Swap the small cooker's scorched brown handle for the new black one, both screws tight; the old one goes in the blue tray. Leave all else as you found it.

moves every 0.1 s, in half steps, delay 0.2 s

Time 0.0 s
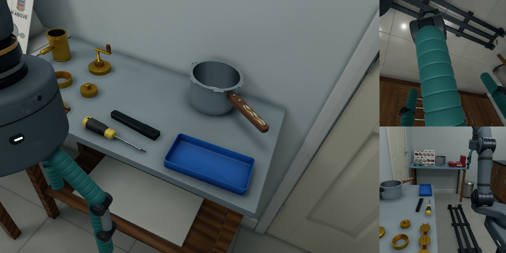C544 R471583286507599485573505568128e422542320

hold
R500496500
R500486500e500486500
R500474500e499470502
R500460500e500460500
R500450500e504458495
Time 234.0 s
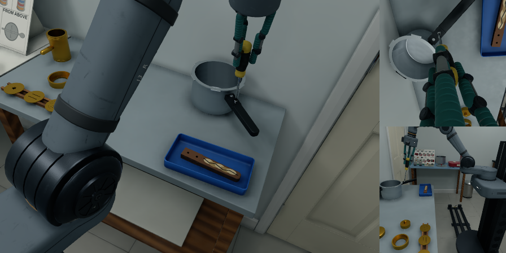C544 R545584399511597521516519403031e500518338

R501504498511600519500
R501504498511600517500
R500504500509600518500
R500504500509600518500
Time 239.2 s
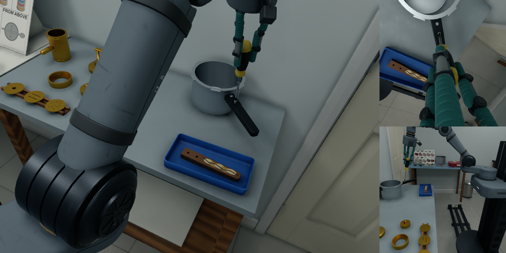C544 R544584399512598516567480571031e504521338

R500506500513614522500
R500504500513614522500
R500504500513612522500
R500504500511612522500
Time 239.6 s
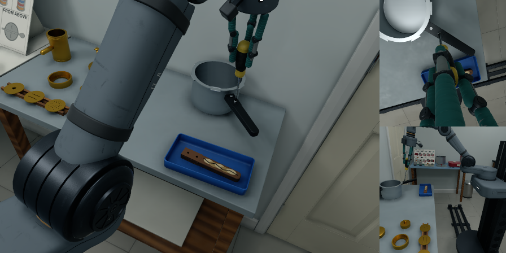C544 R544584399511598517599490495031e504520339

R500504500512612520500
R500504500512612520500
R500504500514614521500
R500504500513614522500
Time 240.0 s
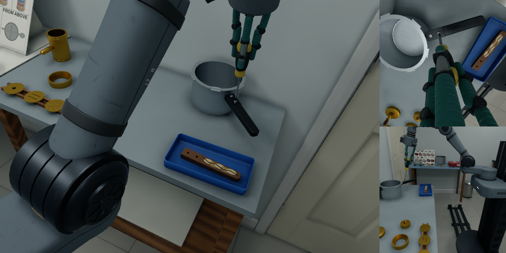C544 R544584399511598519563508423031e502519338

R500504500513612522500
R499504502512612520500
R499504502512612520500
R499504502512614520500
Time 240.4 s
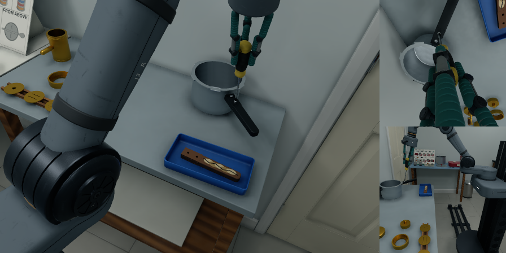C544 R545584399512597520483522404031e499517338

R500504500514612521500
R500504500514612521500e495502506
R502504501513612522500
R502504501513612522500
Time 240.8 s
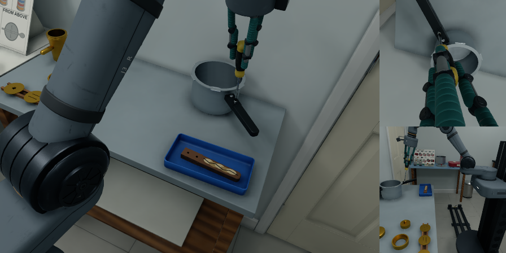C544 R544584399515597520415523452031e496517340

R500504500514612521500
R497504501512614520500
R499504502511606519500
R500504500507566513500
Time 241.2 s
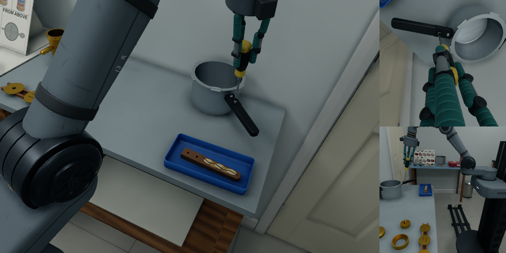C544 R544584399515597518406508534031e494518341

R501504498502524505500
hold
hold
R500496500
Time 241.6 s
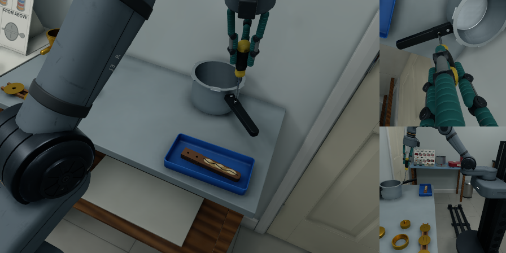C544 R544584399515597517427500568031e493519344

R502490501498492499500
R502490501493452492500
R500494500490410484500
R500498500488390480500
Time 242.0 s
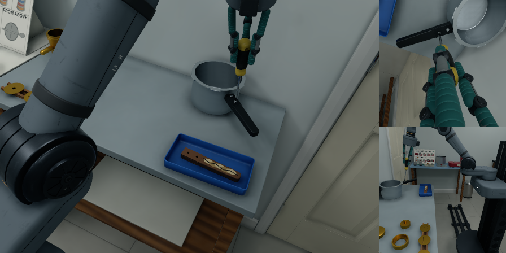C544 R545583399515598516423501564031e494520344

R500498500488388480500
R500498500485388481500
R501500498486388479500
R500500500488388480500
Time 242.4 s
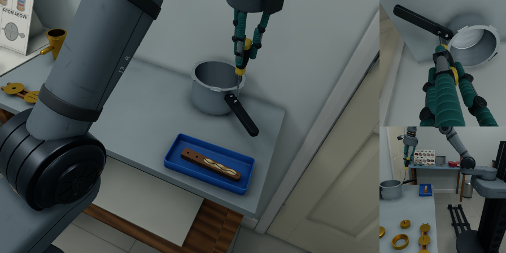C544 R545583399515597519402517488031e495518341

R500498500487388482500
R500498500487388482500
R500500500488388480500
R500500500488388480500
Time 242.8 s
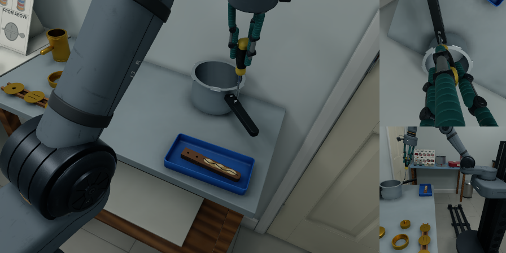C544 R545582399513597519447523418031e498517339

R498500499486388479500
R500500500486388479500
R500500500485388481500
R500500500485388481500
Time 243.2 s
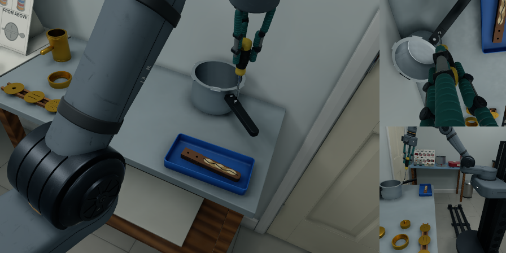C544 R544583399511597519529515405031e501518338

R500500500486388479500
R500500500488386480500
R498498499486388479500
R501500498486388479500
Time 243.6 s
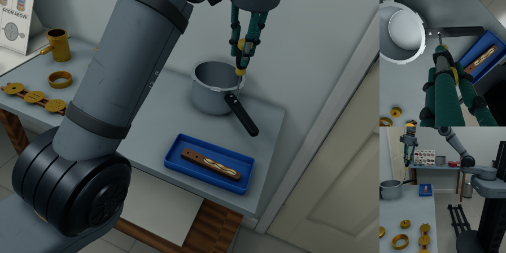C544 R544583399510598518591498458031e503520339

R500500500485388481500
R500500500485388481500
R500500500486386479500
R500500500486386479500
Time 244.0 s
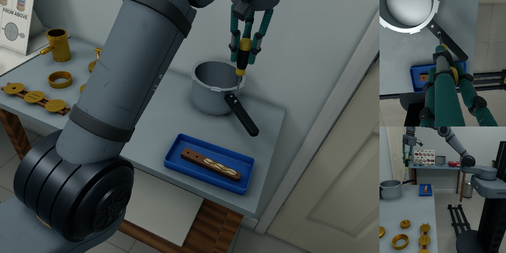C544 R545582399511598516590484540031e505522340

R500500500486388479500
R500500500486388479500
R500500500487396482500
R501504498492434489500
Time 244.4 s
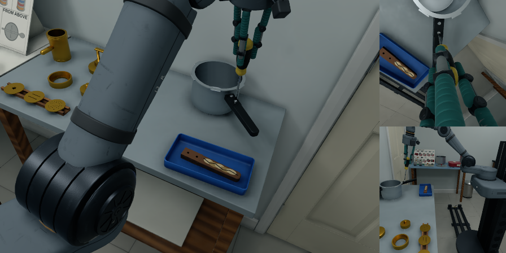C544 R545583399513598515527482595031e504522340

R499510497499484497500
R498510499506542505500
R497506496510588516500
R498506499511608522500e506508505
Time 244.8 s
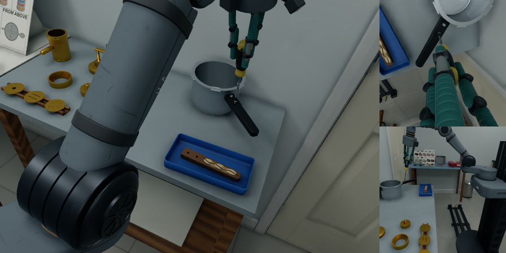C544 R545584399514598516493485599031e504521338

R500506500513612522500
R500506500513614522500
R500506500513614522500
R499506502511612522500
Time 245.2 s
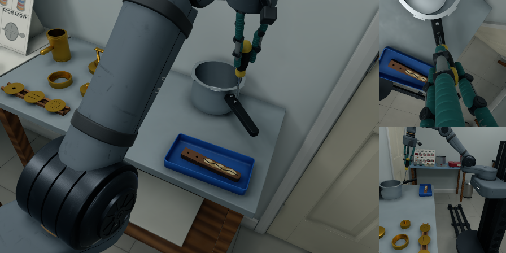C544 R544584399512598516567480571031e504521338

R500506500511612522500
R500504500514612521500
R500504500514614521500
R500504500513612522500
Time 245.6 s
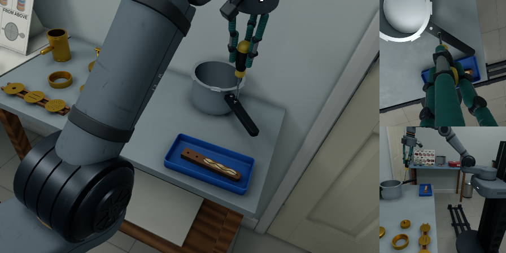C544 R544584399511598517599490495031e504521339

R500504500511612522500
R500504500512612520500
R500504500512612520500e495494497
R500504500513614522500
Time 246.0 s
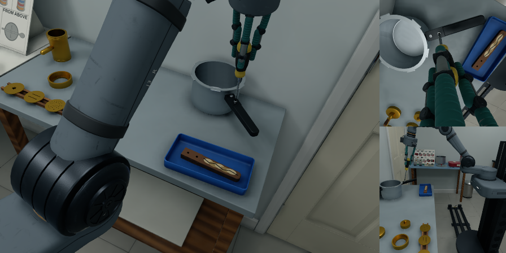C544 R544584399511598519563508423031e502519338

R500504500513612522500
R500504500514612521500
R499504502512612520500
R500504500511612522500
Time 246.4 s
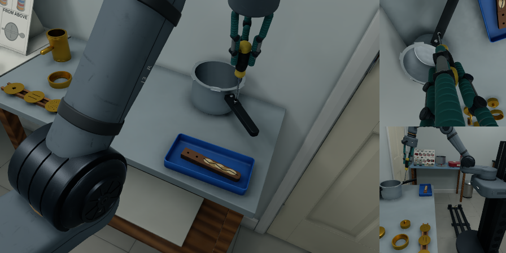C544 R545584399512597520483522404031e501517337

R500504500513614522500
R500504500514614521500
R499504502512612520500
R499504502512612520500
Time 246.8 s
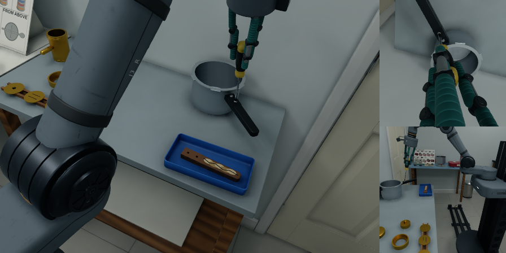C544 R545584399514597520415522453031e498516339

R500504500512614520500
R500504500513612522500
R501504498512606520500
R500504500507566513500
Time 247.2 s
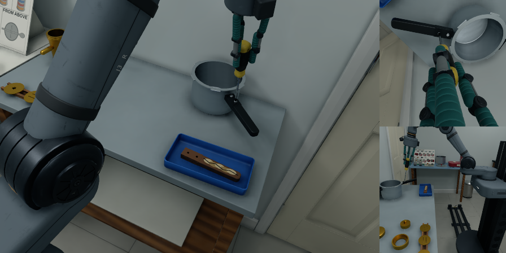C544 R544584399516597518406509534031e495517341

R500504500502524505500
hold
hold
R500496500
